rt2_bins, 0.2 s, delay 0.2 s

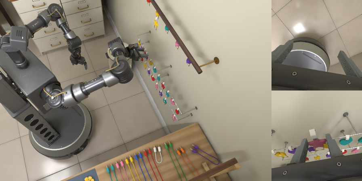R 713 -312 901, 82 -33 -47, -37 -93 0, 44. L 420 131 577, 0 0 -100, 39 -92 0, 110. Base. Camera -29 -882 2085, 36 30 -88, 70 -71 4

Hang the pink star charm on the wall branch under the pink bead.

0 119 105 156 128 128 128 156 128 128 128 128 128 128 0 128 128 128
